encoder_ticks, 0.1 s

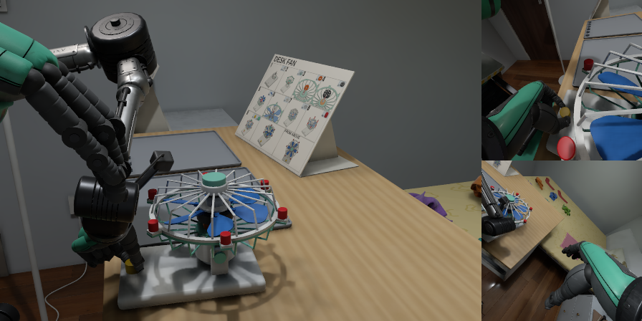R joints 106 79 -51 126 -80 89 -154, 420 -239 322, 0 0 -100, 91 42 0, 96, tips 15 -12 123, 21 106 124, 4 106 125, -13 107 122, -28 104 102. L joints 117 13 -118 106 111 -103 -126, 382 108 42, 25 31 -92, 77 -63 0, 10, tips 15 -29 124, 15 -63 125, 7 -45 63, -10 -43 56, -22 -41 51. Torso joints 161. Base. Camera 574 -510 442, -2 94 -34, 100 2 -1
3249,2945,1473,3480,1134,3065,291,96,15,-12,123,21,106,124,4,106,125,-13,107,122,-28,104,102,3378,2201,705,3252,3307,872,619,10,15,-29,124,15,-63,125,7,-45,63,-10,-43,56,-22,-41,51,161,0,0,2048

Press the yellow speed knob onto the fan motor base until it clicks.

3249,2945,1473,3480,1134,3064,291,96,15,-12,123,21,106,124,4,106,125,-13,107,122,-28,104,102,3379,2201,705,3254,3308,872,619,14,15,-25,125,15,-66,126,7,-45,63,-10,-42,56,-21,-41,52,161,0,0,2048
